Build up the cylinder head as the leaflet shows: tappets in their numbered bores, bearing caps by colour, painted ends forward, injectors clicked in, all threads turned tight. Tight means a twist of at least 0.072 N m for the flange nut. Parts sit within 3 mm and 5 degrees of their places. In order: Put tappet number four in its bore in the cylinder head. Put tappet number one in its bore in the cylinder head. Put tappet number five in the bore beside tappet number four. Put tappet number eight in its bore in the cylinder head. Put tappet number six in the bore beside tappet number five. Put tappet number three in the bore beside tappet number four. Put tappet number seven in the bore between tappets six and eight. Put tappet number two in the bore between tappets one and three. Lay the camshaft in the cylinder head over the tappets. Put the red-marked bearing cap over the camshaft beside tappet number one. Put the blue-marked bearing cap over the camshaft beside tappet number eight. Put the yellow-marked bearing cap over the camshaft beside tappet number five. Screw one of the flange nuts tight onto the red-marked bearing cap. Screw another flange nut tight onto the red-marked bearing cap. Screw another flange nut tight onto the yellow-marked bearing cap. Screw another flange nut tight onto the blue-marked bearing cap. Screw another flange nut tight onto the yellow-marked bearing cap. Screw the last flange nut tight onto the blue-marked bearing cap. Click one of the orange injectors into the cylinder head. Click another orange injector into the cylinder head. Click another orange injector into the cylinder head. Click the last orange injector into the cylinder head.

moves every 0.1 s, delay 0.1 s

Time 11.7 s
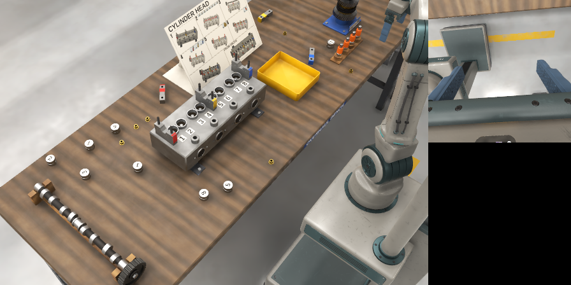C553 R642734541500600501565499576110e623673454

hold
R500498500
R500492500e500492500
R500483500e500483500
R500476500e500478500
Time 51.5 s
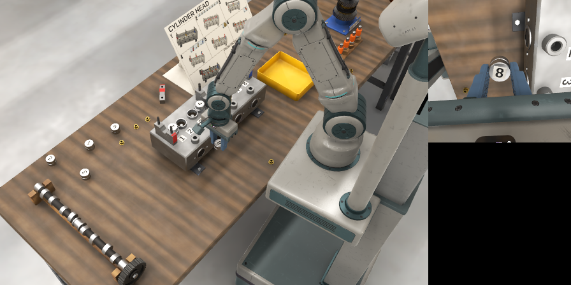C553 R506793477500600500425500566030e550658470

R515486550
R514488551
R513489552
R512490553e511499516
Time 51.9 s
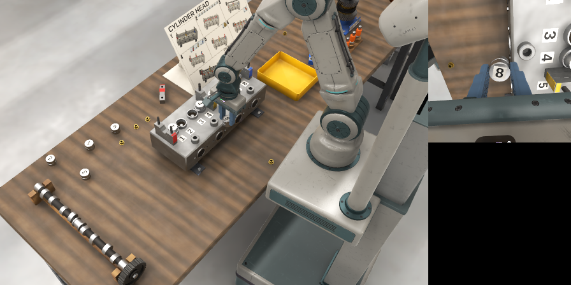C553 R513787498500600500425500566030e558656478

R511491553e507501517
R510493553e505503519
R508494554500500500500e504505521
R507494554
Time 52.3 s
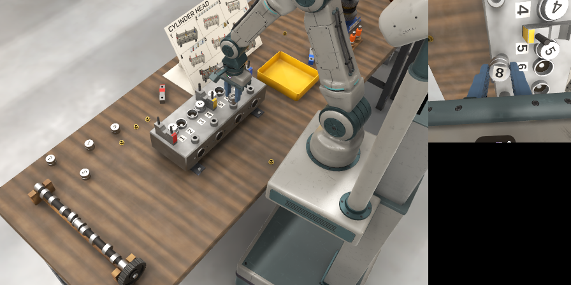C553 R517785518500600500425500566030e560656484

R506495554
R505497555
R504499554
R504502550
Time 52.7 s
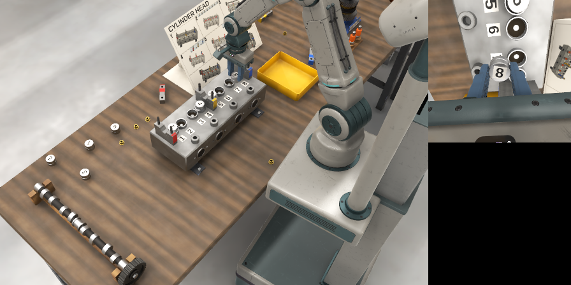C553 R520783544500600500425500566030e560661497

R503509533
R501515514
R499515502
R499512499
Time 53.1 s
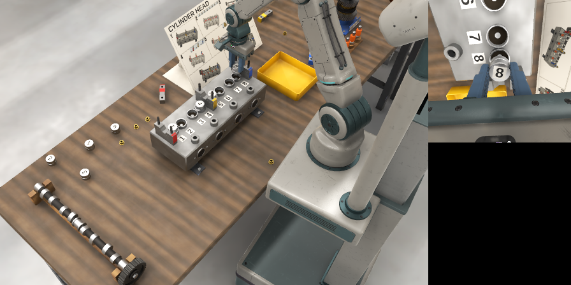C553 R521788553500600500425500566030e558666504

R500507500
hold
hold
R500499499
hold
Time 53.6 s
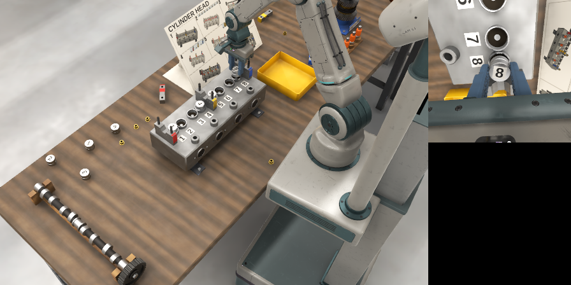C553 R521790553500600500425500566030e558667505

hold
R500501500
R501503501
R501504501
R500505500
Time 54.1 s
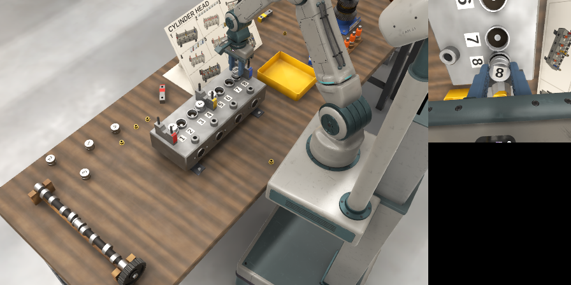C553 R521791553500600500425500566030e558667506

R500506500
R500506500
R500506500
R500505500
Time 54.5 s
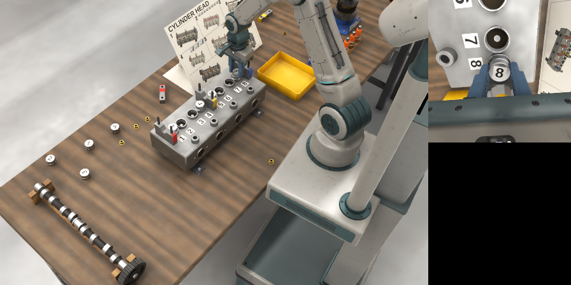C553 R521793553500600500425500566030e557668507

R500505500
R500505500
R500504500
R500502500
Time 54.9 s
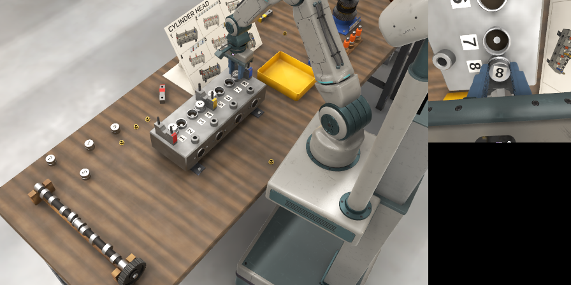C553 R521795553500600500425500566030e556669508

hold
hold
R500500500
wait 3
R500500500500500500512
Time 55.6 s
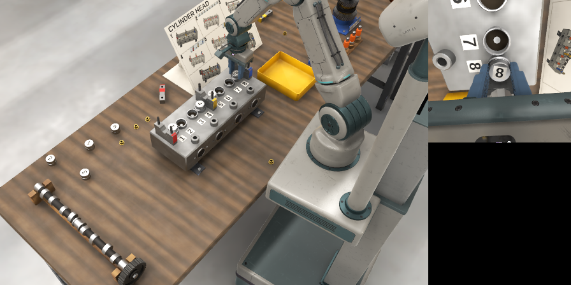C553 R521795553500600500425500566030e556669508

hold
hold
hold
R500498500
R500492500
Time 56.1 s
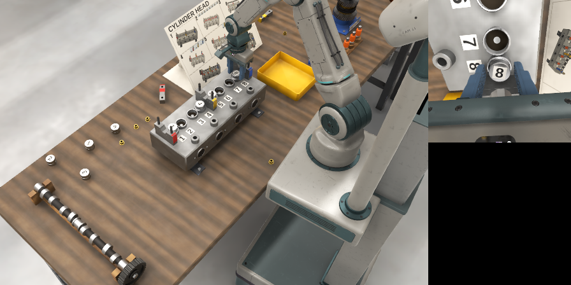C553 R521795553500600500425500566042e556669508

R501483498
R504474495500501500500
R512475486500503500503
R524485472500505500500
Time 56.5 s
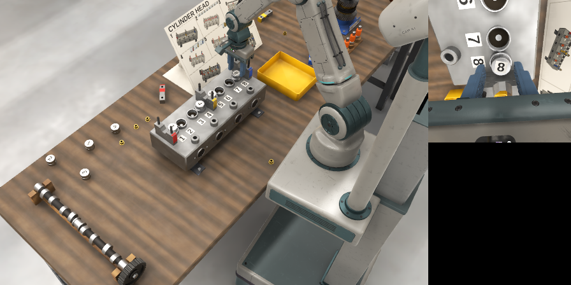C553 R521789552500600500425500566042e559666504

R535497465500506500500
R544503470500507500500
R549506485499507500500
R550508504499507500500
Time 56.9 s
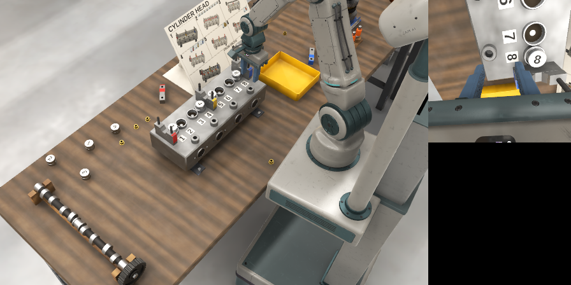C553 R537786539500600501432499573045e569657494

R546510517499506500500
R538511522500505500500
R527509519500504499500
R514506511500503499500
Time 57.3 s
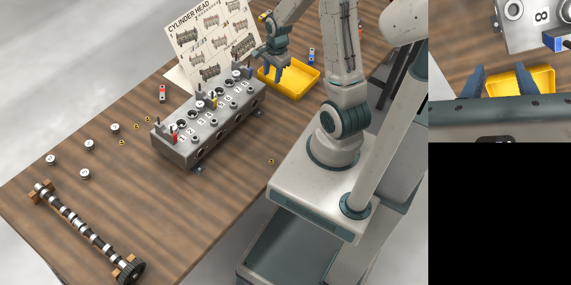C553 R555790545499600500438500579045e575658500

R505504505
hold
hold
hold
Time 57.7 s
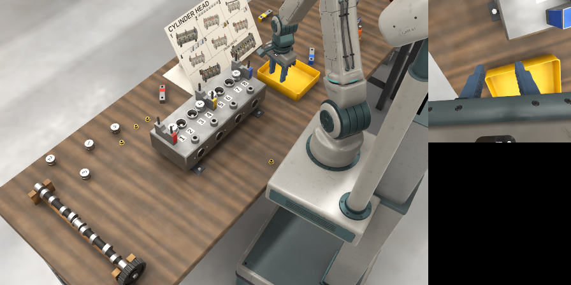C553 R558791547500600500440500580045e575659502

hold
B498500504
B493500514
B487500527
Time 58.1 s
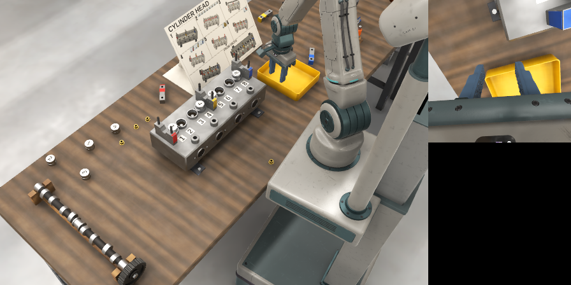C553 R557791546500600500439500579045e575659501

B481499539
R500500499 B476499549
B472499558
R500500499 B468498565
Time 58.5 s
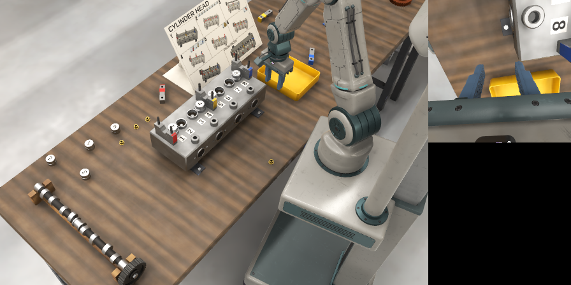C553 R553791534500600500429500570045e576659491

B464498572
B462497577
B461497579
B460497581
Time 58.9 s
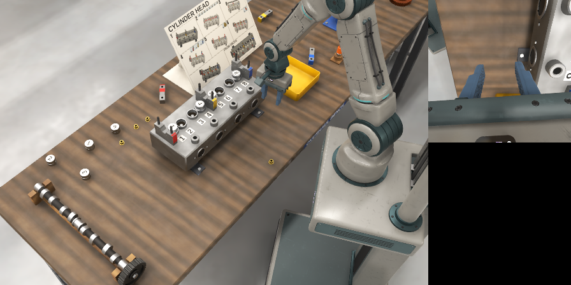C553 R550791515500600500416500555045e580659480

B461497578
R500499500 B462497577
B464497573
B467498566
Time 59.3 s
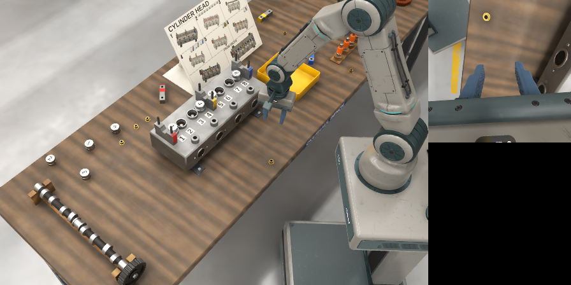C553 R551791491500600500405500531045e591659463

B471498557
R500501501 B475498549
B480499540
B486499528
